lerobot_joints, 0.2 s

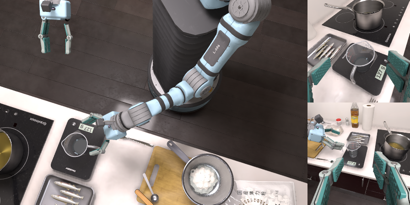R joints 52 -6 78 42 -88 140, 590 -3 331, 45 74 -50, 86 -52 0, 60. L joints 33 16 78 -152 58 -22, 635 281 183, 81 -14 -57, -25 -96 -11, 104. Torso joints 452. Camera 493 493 1189, -11 -21 -97, -89 46 0
{"right_j1.pos": 51.9, "right_j2.pos": -5.9, "right_j3.pos": 78.3, "right_j4.pos": 42.1, "right_j5.pos": -88.0, "right_j6.pos": 140.2, "right_grip.pos": 50, "left_j1.pos": 33.2, "left_j2.pos": 16.0, "left_j3.pos": 78.2, "left_j4.pos": -152.4, "left_j5.pos": 57.9, "left_j6.pos": -22.3, "left_grip.pos": 87, "t1.pos": 452.1}

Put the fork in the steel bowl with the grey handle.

{"right_j1.pos": 51.9, "right_j2.pos": -6.0, "right_j3.pos": 78.4, "right_j4.pos": 42.0, "right_j5.pos": -88.0, "right_j6.pos": 140.3, "right_grip.pos": 50, "left_j1.pos": 33.2, "left_j2.pos": 16.0, "left_j3.pos": 78.3, "left_j4.pos": -152.4, "left_j5.pos": 58.0, "left_j6.pos": -22.2, "left_grip.pos": 87, "t1.pos": 450.7}
